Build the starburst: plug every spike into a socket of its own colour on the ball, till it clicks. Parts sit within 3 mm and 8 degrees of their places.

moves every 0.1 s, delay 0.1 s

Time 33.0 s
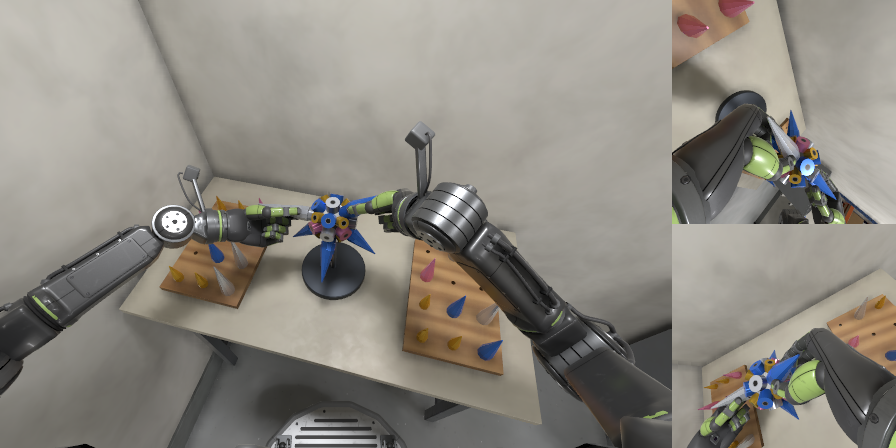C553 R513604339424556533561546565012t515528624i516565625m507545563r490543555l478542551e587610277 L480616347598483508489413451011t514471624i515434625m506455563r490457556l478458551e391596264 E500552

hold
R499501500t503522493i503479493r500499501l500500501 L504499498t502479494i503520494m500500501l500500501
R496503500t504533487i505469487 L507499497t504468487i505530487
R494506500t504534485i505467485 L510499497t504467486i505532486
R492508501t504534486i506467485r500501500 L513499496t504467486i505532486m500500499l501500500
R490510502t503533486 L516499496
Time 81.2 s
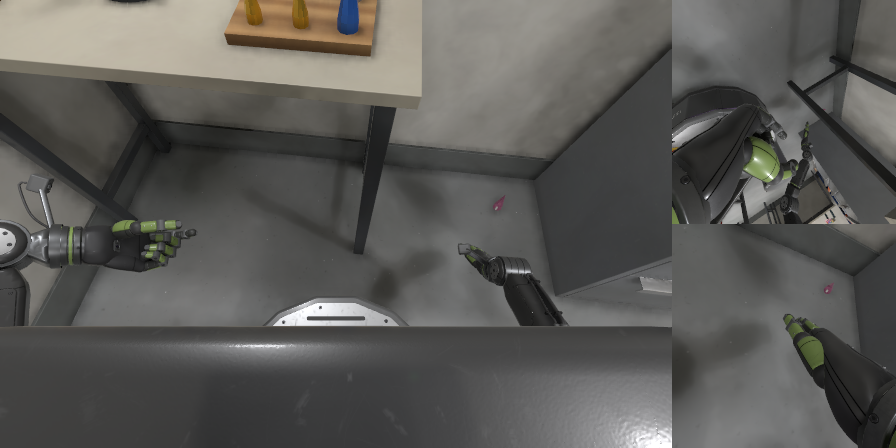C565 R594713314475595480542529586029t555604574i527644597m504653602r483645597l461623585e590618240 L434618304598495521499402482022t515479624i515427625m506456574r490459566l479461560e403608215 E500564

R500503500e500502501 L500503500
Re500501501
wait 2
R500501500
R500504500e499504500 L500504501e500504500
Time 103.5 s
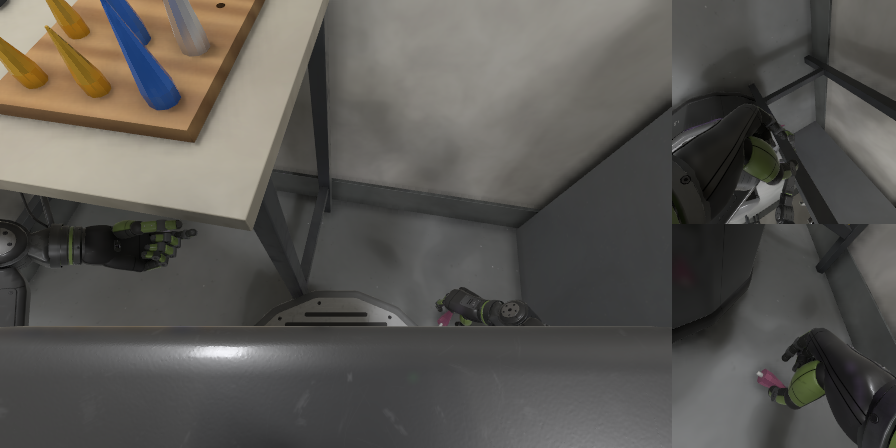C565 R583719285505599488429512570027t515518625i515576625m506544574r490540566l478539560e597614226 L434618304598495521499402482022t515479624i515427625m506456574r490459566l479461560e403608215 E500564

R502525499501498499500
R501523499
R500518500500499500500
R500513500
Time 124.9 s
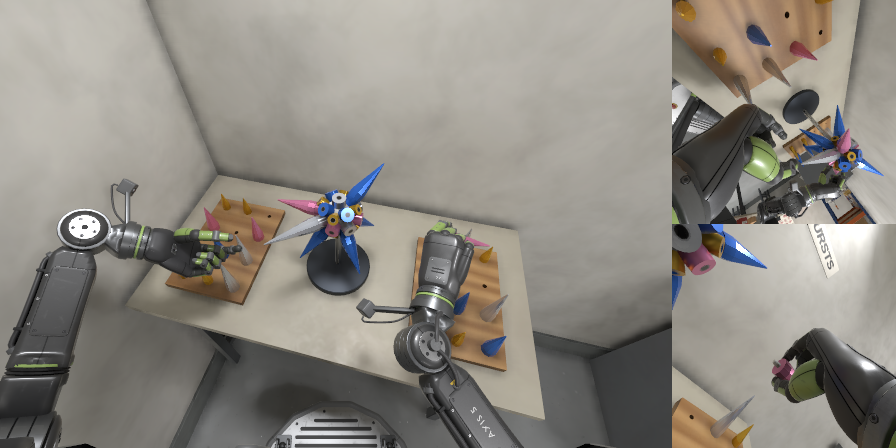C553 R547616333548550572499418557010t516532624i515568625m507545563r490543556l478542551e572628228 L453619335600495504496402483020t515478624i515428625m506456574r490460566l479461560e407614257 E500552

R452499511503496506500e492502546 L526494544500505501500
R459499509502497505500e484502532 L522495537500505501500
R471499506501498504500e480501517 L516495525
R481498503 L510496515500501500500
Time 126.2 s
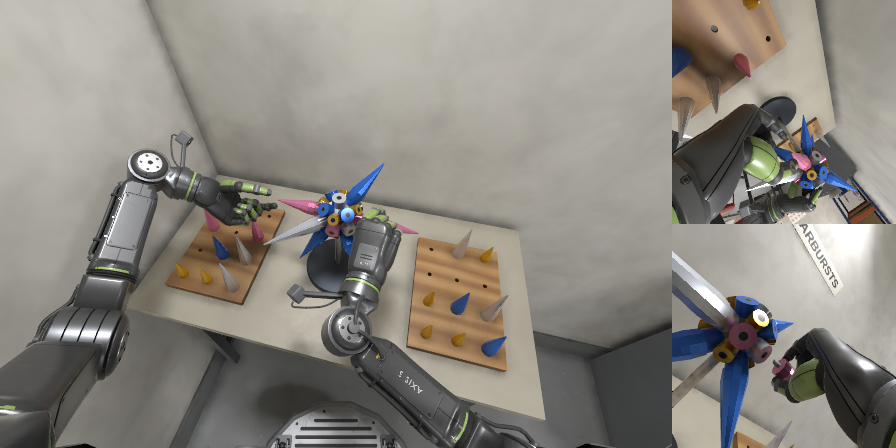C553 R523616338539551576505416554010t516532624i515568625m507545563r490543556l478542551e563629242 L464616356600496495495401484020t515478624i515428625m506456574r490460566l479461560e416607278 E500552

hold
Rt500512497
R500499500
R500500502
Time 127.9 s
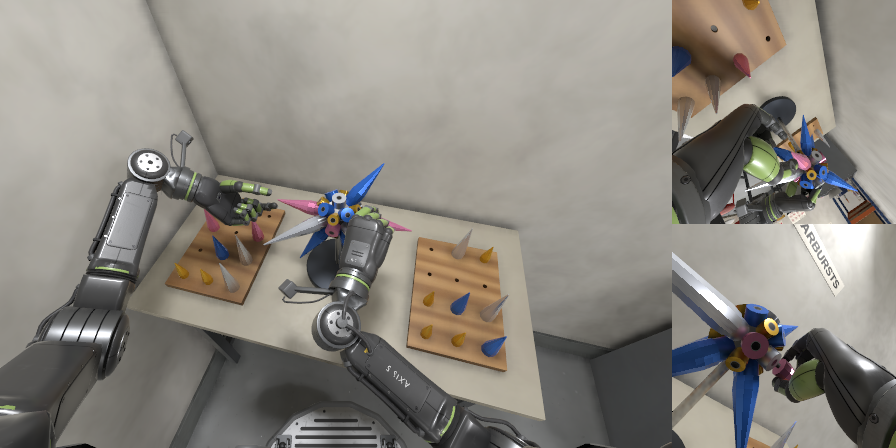C553 R520617340540551576507416553010t515532624i515568625m507545563r490543556l478542551e559629244 L464616356600496495495401484020t515478624i515428625m506456574r490460566l479461560e416607278 E500552

R498499500
hold
hold
hold
R500499500
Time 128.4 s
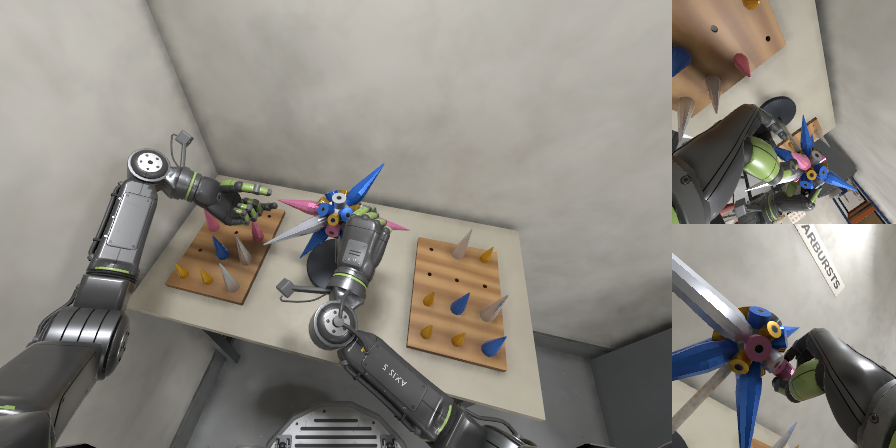C553 R519617340540551576507416553010t515532624i515568625m507545563r490543556l478542551e558629245 L464616356600496495495401484020t515478624i515428625m506456574r490460566l479461560e416607278 E500552

R498499500
R498499500
R498499500
hold
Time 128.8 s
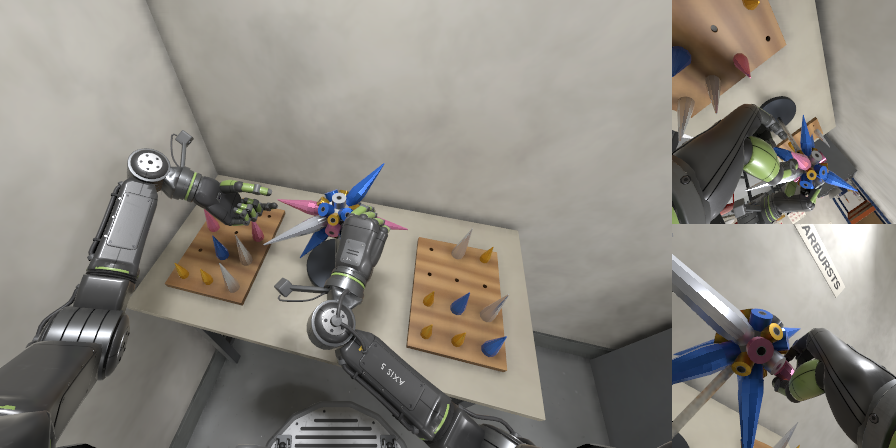C553 R518617340540551576507416553010t515531624i515568625m507545563r490543556l478542551e557629245 L464616356600496495495401484020t515478624i515428625m506456574r490460566l479461560e416607278 E500552

Rt503513496i502488497
hold
hold
R500499499
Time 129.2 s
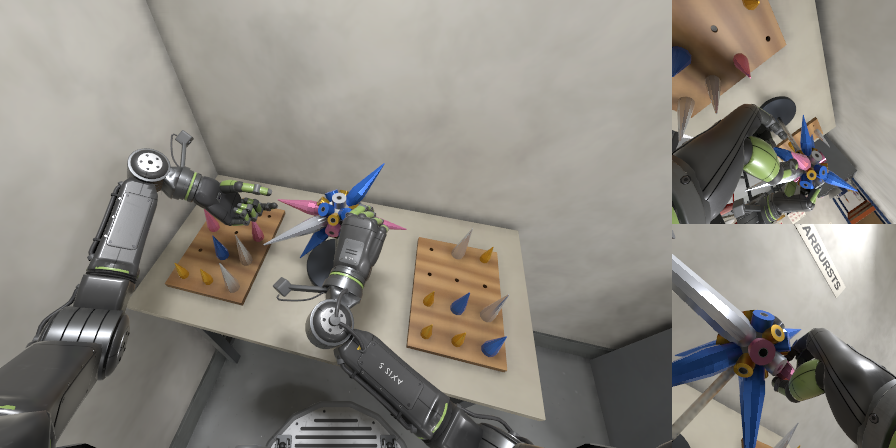C553 R517617341540551576507416553010t516532624i515568625m507545563r490543556l478542551e557629245 L464616356600496495495401484020t515478624i515428625m506456574r490460566l479461560e416607278 E500552

Rt501509497i501491498
Rt500503499i500497499
Rt500499500i500501500
Rt500497500i500503500
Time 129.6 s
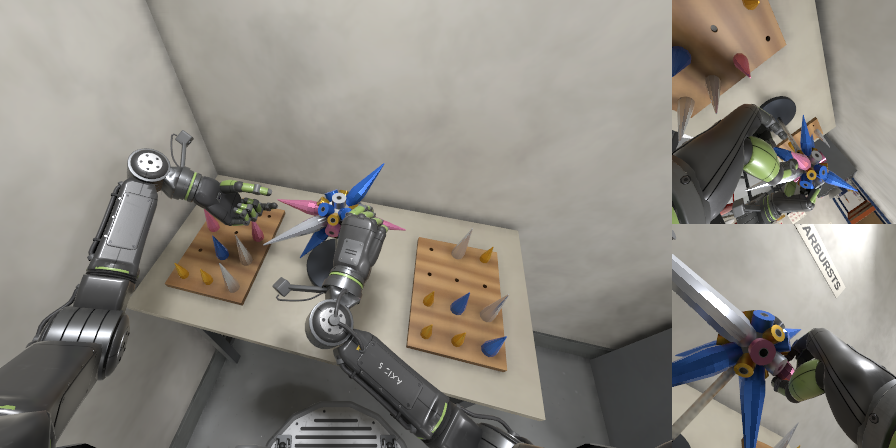C553 R517617341540551576507416553011t516531624i515569625m507545563r490543556l478542551e556629245 L464616356600496495495401484020t515478624i515428625m506456574r490460566l479461560e416607278 E500552

Rt500495500i500505500
Rt500488500i500508500m500499505r500498504l500498504
Rt500491500i500504500m500499506r500499504l500499503
Ri500501500m500500506r500498507l501498506
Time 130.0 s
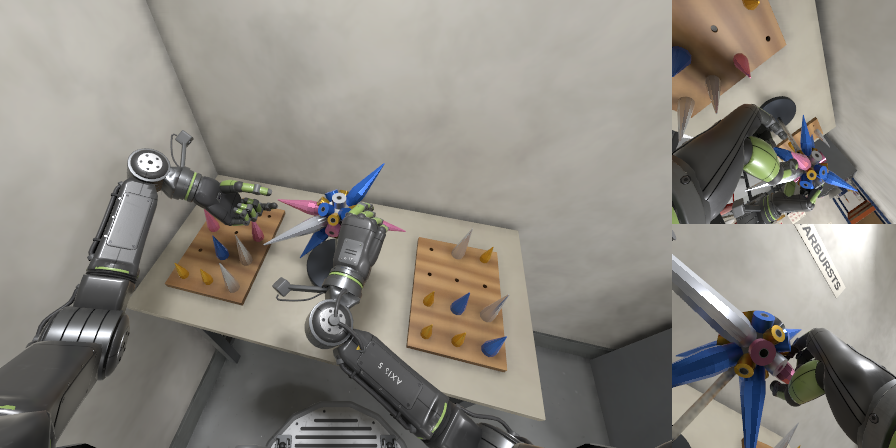C553 R517617341540551576507416553022t516523624i515575625m507544565r490542558l478540553e556629245 L464616356600496495495401484020t515478624i515428625m506456574r490460566l479461560e416607278 E500552

Rm500500506l501499503
R500496498i500499500m500500505r500500504l500500502
R499493496i500499500r500500502l500500502
R497491490t499500500m500500502r500500502
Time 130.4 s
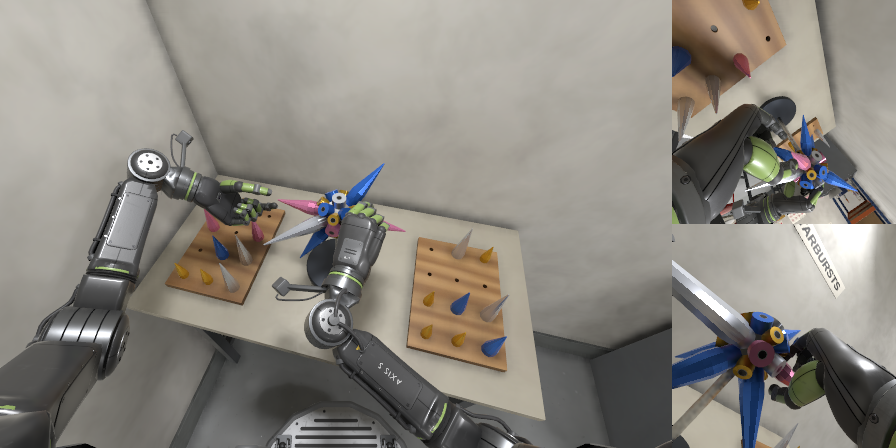C553 R517616340540551576507416553025t516519624i515575625m507544573r490541564l478540557e556629245 L464616356600496495495401484020t515478624i515428625m506456574r490460566l479461560e416607278 E500552

R495490484l501499503
R494488476498500503500r500500502l500500502
R493490471495500506500l500500501
R499503478489500511500e491500483
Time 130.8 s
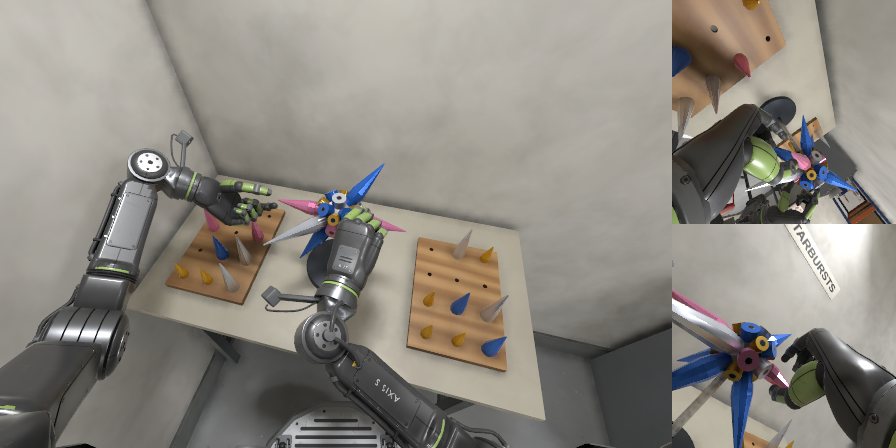C553 R514612330537556574510418557025t515519624i515574625m507544574r490541566l478539560e553629239 L464616356600496495495401484020t515478624i515428625m506456574r490460566l479461560e416607278 E500552

R506519488484500517500e499500492
R509527494482500519500e505501498 L501499499
R511529497481500520500e509501503
R510529497481500520500e514500508
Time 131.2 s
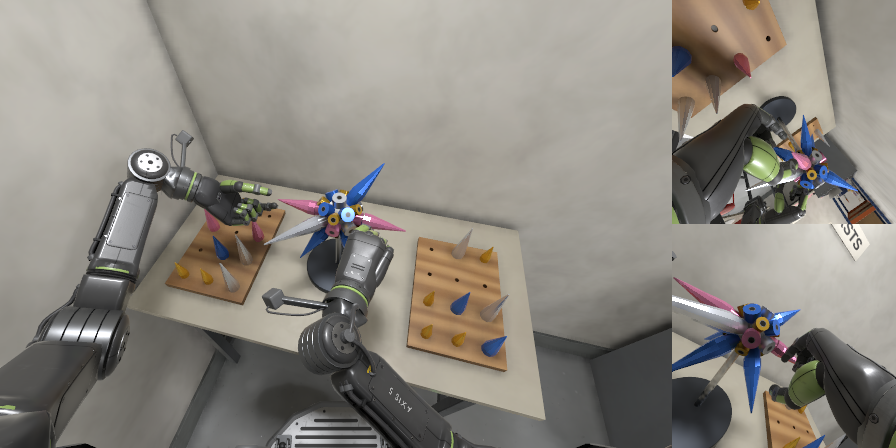C553 R516621327521578558527438574025t515519624i515574625m507544574r490541566l478539560e554629237 L464616356600496495495401484020t515478624i515428625m506456574r490460566l479461560e416607278 E500552

R510527496482500520500e520499512
R509524496483500521500t500504500i500495500r500500499e524498512
R508521497485500523500t500502500i500497500e526497511
R506515498487500524500t500504499i500495499e528496509
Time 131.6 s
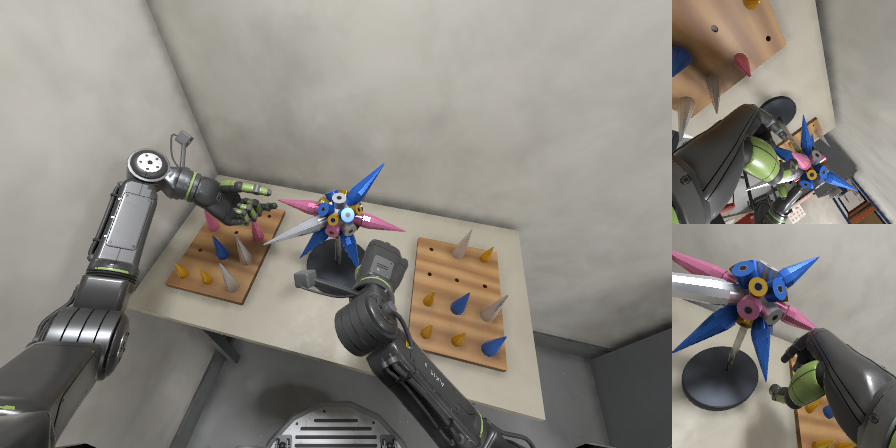C553 R519635325490594532543475587021t515522624i515571626m507544574r490541566l478539559e565629242 L464616356600496495495401484020t515478624i515428625m506456574r490460566l479461560e416607278 E500552

R505510498489501525500t500500501i500501500e524497502
R503505498492502526500i500501500e516498492
R502503498493502527500r500500501
R503501498494502527500
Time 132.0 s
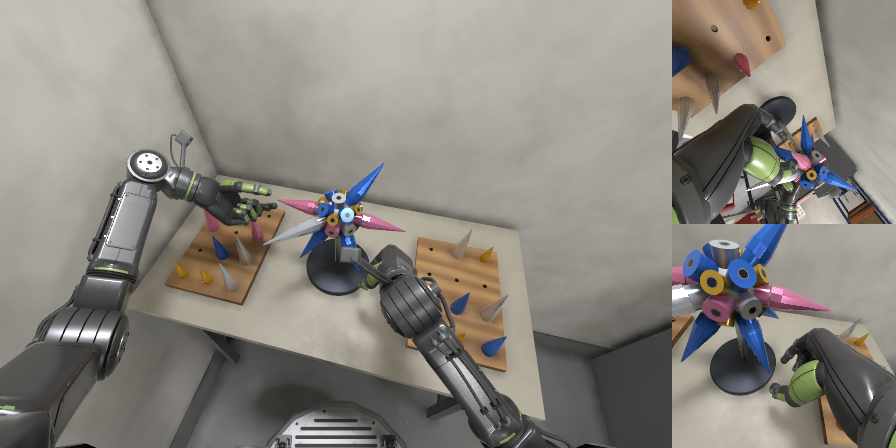C553 R518638324458589521549502587021t515522625i515572625m507544574r490541566l478539559e572628241 L464616356600496495495401484020t515478624i515428625m506456574r490460566l479461560e415607278 E500552

R504500499495502526500t500500499 L501499499
R506499500496503527500
R508497501497503527500
R513493503499504527500
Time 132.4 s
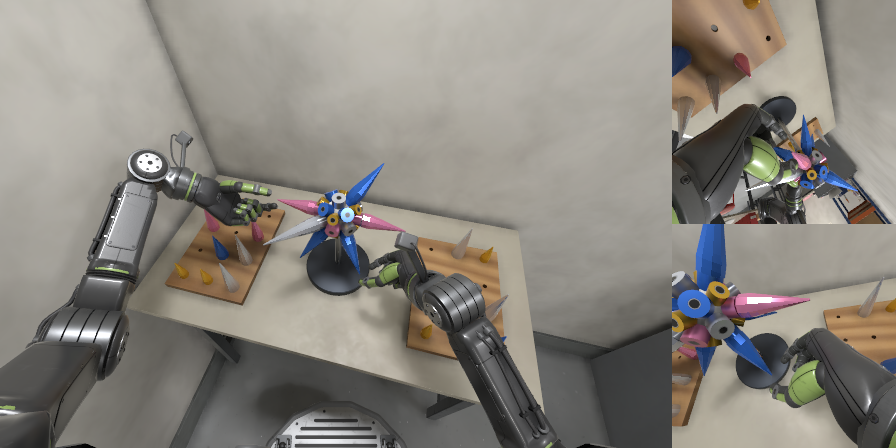C553 R519637324427566516545529584021t515522624i515572625m507544574r490541566l478539559e576627233 L464616356600496495495401484020t515478624i515428625m506456574r490460566l479461560e415607278 E500552

R517489505501505527500
R522485508503506526500
R525482510505508525500
R526481510506508525500
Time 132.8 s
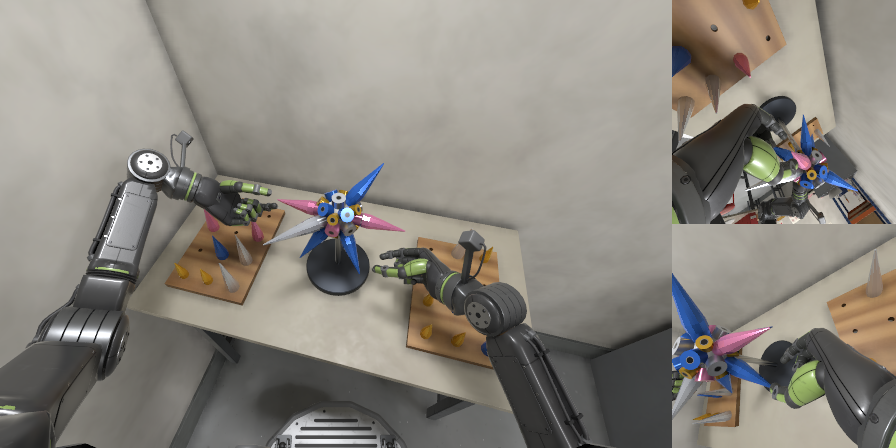C553 R526630328409532524537544582021t515522624i515572625m507544574r490541566l478539559e583625226 L464616356600496495495401484020t515478624i515428625m506456574r490460566l479461560e415607278 E500552

R526480510505507526500
R524481510504507525500e515493496
R521483509504506522500e511495498
R516487507503504517500e506497499
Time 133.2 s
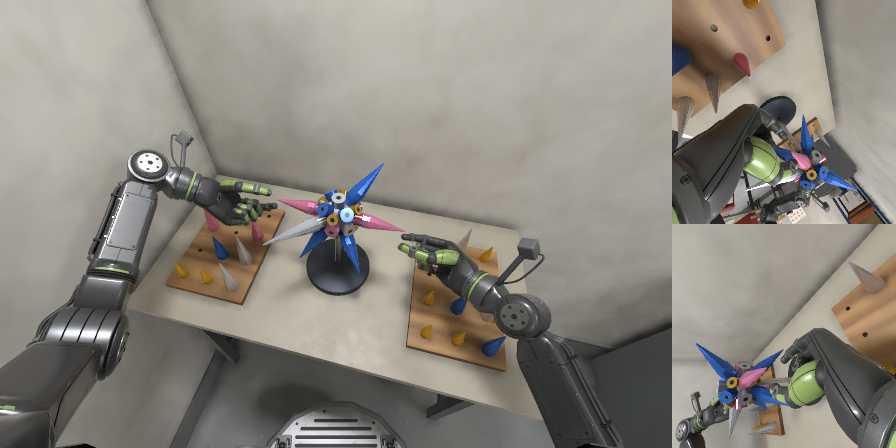C553 R538620334407491536527551581021t515522624i515572625m507544574r490541566l478539559e590621222 L464616356600496495495401484020t515478624i515428625m506456574r490460566l479461560e415607278 E500552

R510491504502503511500
R505495501501502506500
R501498499
hold
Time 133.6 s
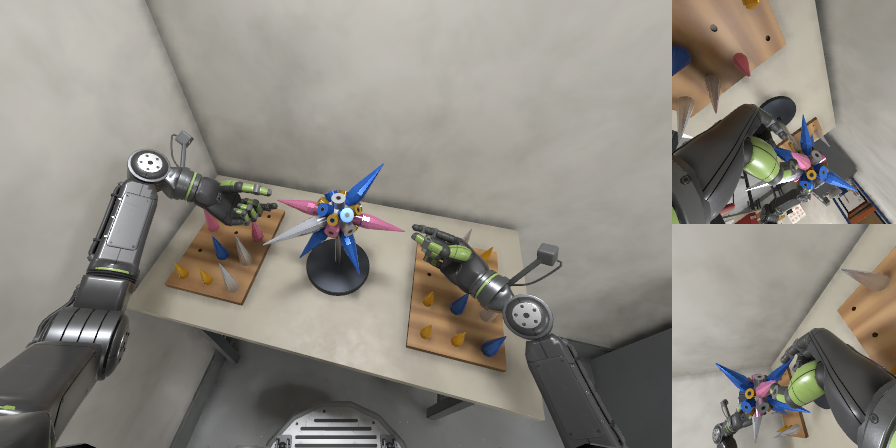C553 R541617335410481539523553581021t515522624i515572625m507544574r490541566l478539559e590621221 L464616356600496495495401484020t515478624i515428625m506456574r490460566l479461560e415607278 E500552

hold
hold
R499499499
R498499499
R498498499
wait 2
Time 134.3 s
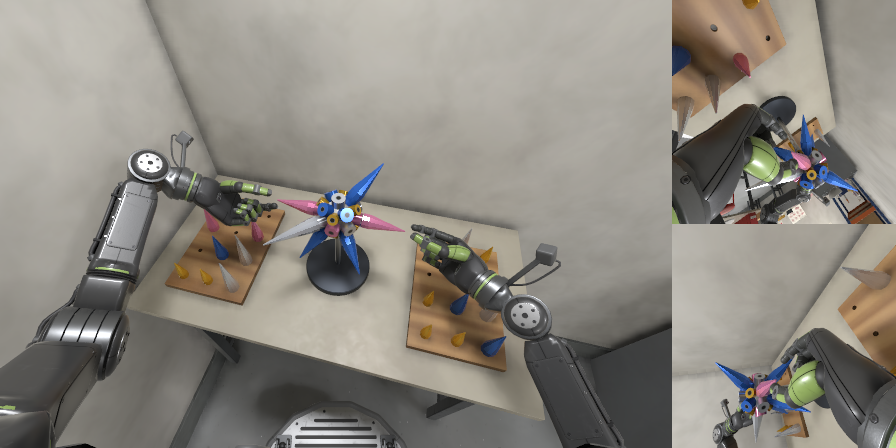C553 R541617335410481539523553581021t515522624i515572625m507544574r490541566l478539559e590621221 L464616356600496495495401484020t515478624i515428625m506456574r490460566l479461560e415607278 E500552

hold
R493498500 L506499497
R484497501500500499500 L514498495
R475497504 L524498492
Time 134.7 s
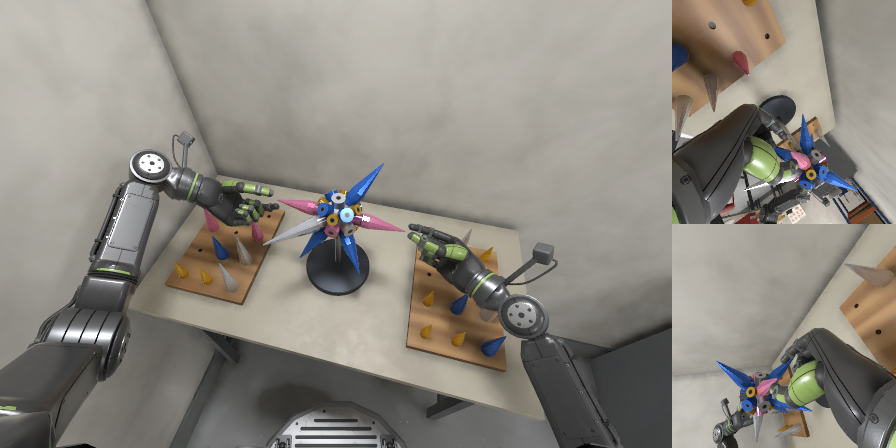C553 R538617335410481538524553581021t515522624i515572625m507544574r490541566l478539559e589622222 L466616355600496495495401484020t515478624i515428625m506456574r490460566l479461560e415607278 E500552

R468497506 L530499489
R468498507 L530499489
R472499507t500504500i500495500 L526499491t500496500i500504500
R479499505 L520498493
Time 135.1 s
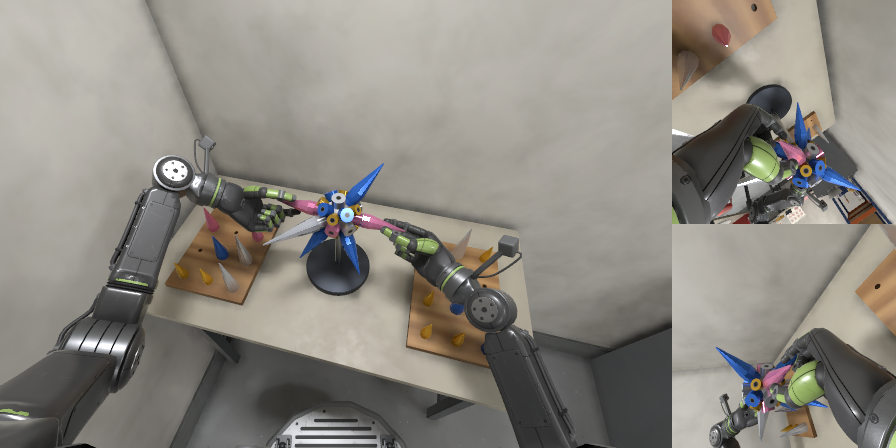C553 R525616338410481539524553581021t515522624i515572625m507544574r490541566l478539559e579626225 L479616352600496495495401484020t515478624i515428625m506456574r490460566l479461560e420611276 E500552

R487499503t500504500e494502507 L513498495i500504500
R493498501500499500500t500503500i500495500 L507499497t500497500i500504500
Rt500503500i500495500 Li500504500
Rt500503500i500498500 Lt500502500i500504500
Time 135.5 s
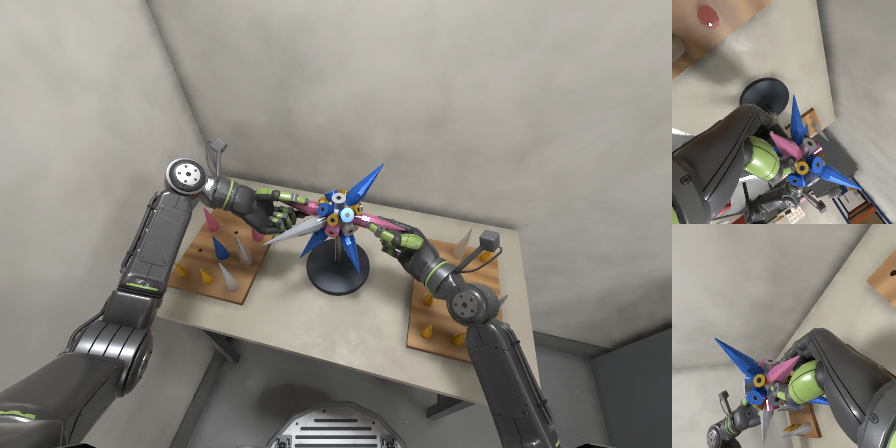C553 R520616340409482538523553582014t515526624i515566626m507544574r490541566l478539559e574628228 L483616351600496495495401484014t515474624i515433625m506456574r490460566l479461560e422613275 E500552

Ri500497499r500500499 Li500505500
Rt501507498i501492497m500500498r500500497l500500498 Lt500496499i500503499m500500499
Rt501512497i502487496m500500497l501500497 Lt501490498i501508497m500500497r500500497l500500498
Rm500500497r500500497 Ll501500497
Rt501512497m500500497r500500497l501501497 Lm500500497r500500497
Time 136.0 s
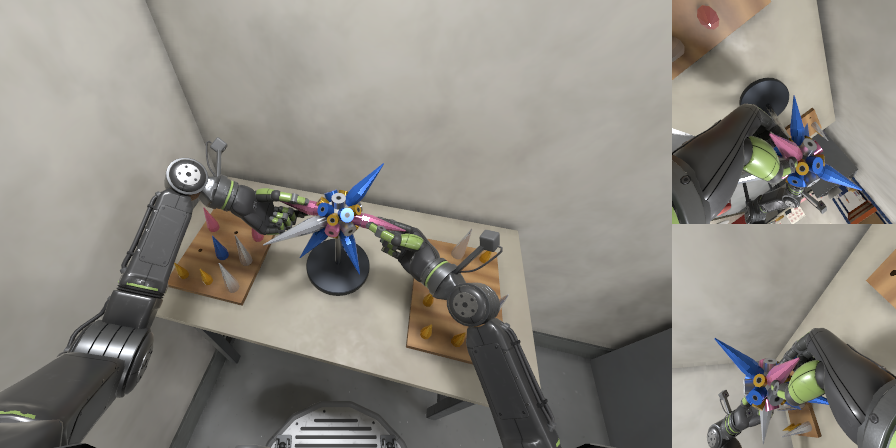C553 R520616340409482538523553582012t515527624i516564625m507544572r490540564l479539557e574627228 L483616350600496495495401484013t515474624i515436625m506456573r490460565l478461558e422613275 E500552

R501499499t501512497m500500497 Li501508498m500500497r500500497l501499497
R501500499m500500497r500500497l500500498 Lm500500497r500500497
Rm500500497r500500497l500500498 Lm500500497r500500497l500500498
Li501509498m500500497r500500497l500500498
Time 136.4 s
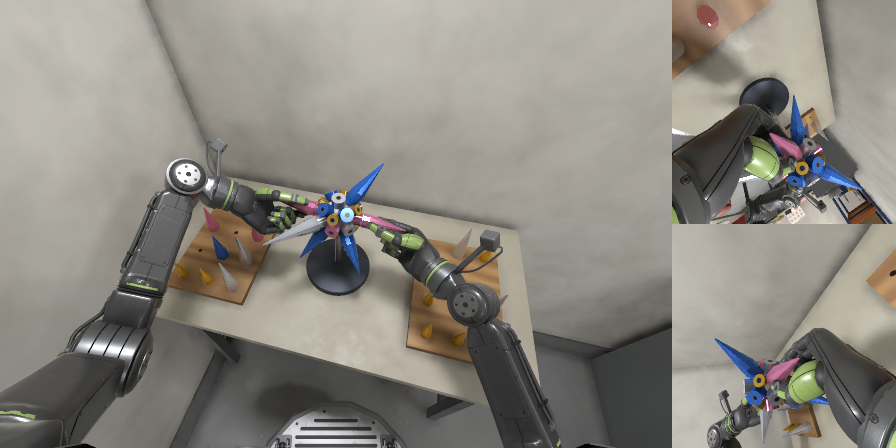C553 R520616340409482538523553582012t515527624i516564625m507544568r491540560l479540555e575627228 L483616351600496495495401484012t515473624i515436625m507456569r490460561l479460555e422613275 E500552

Rm500500497r499501497l500501498 Lt500491499m500500497l500500498
Lm500500497r500499497l500499498
R499499500t502521493i503480493m500500497 L501499499t502483495i503517494m500500497r500499499
R496499501t503532488i505470487m500501498r500502499l500501499 L502499498t503473490i505526489m500499498r500499499l500499499
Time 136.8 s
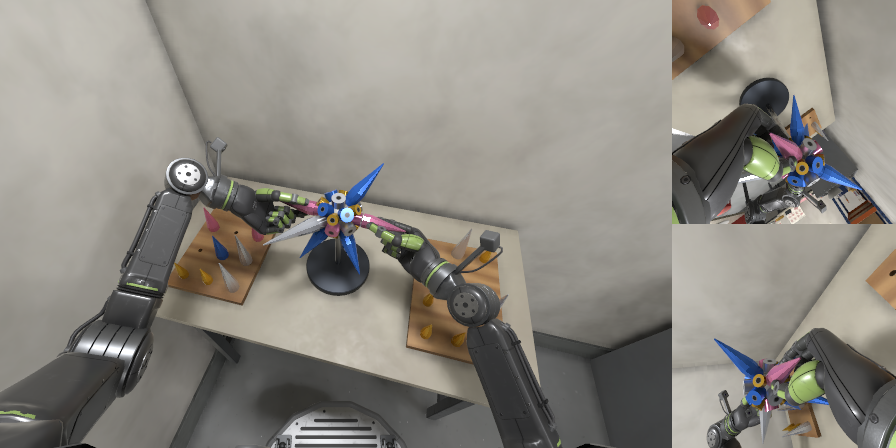C553 R520616340409482538523553582012t515527624i516564625m507544565r490541558l479541552e575627228 L483616351600496495495401484012t515473624i515436625m507456566r490460558l479460553e422613275 E500552

R493499501t504533487i506469486 L505499497t503470488i505529487r499499499l500499499
R490499502t504533486e494502504 L508499497t503469488i505530486m500499499
R486499502i506469486r500501499e495502506 L511499496t504468487i506531485r500499499
R484499503i506469485m500500499e494502507 L515499495r500499499
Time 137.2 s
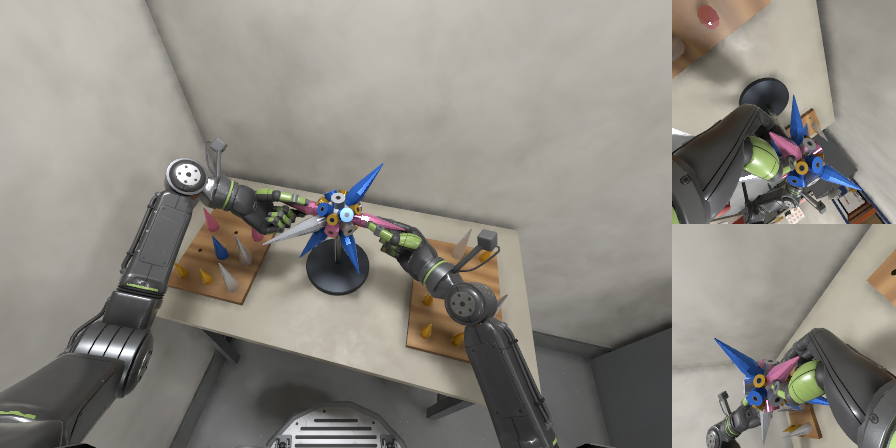C553 R520616340410481538524553582011t515528624i515563625m507545563r490543557l478542552e574628229 L483616351600496495496401484011t515472624i516436625m507455564r490458557l478458552e422613275 E500552

R483499504e493502507 L516500495500501499500
R483499504e494502507 L517500494
R486499502e496501506 L513499495
R493498499e500500502 L507499498
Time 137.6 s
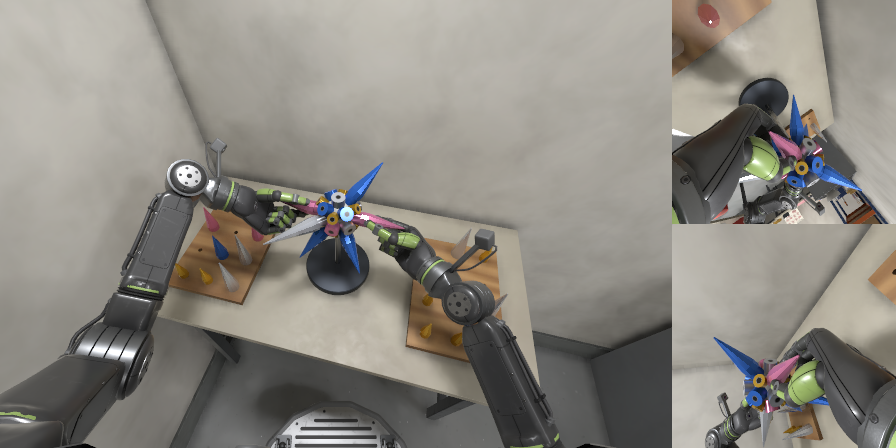C553 R519616341410482539524553581012t517527623i516562624m507545562r490543556l478542551e577627231 L484616351600496497496402483011t515472623i516437624m507455563r490458556l478458551e422613275 E500552

R496498499e500500501 L503499499
R495498499e497501501
Re495501501
R495498499
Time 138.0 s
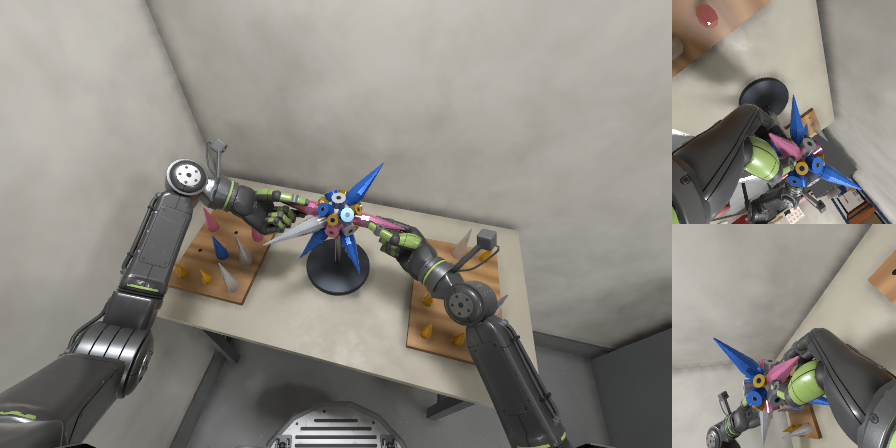C553 R519616340409482538524553581012t516527623i516562624m507545562r490543556l478542551e578627230 L483616351600496495495401484011t515472624i515437624m507455563r490458556l478458551e422613275 E500552

R495498499500500500500
hold
hold
R498498498 L500499499
R501498497 L497499500
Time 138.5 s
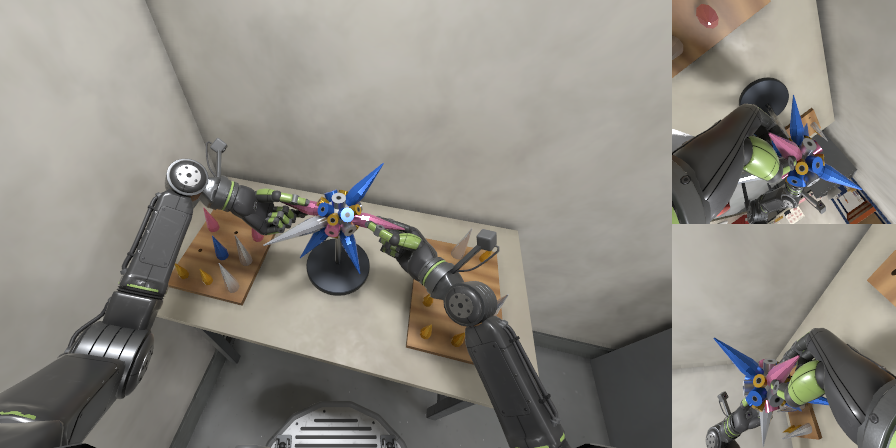C553 R520616340410482539524553581011t516527623i516562624m507545562r490543556l478542551e578627230 L483616351600496495495401484011t515472624i515437624m507455563r490458556l478458551e422613275 E500552

R503499497 L496499500
R504499497 L494499500
R504499497
hold
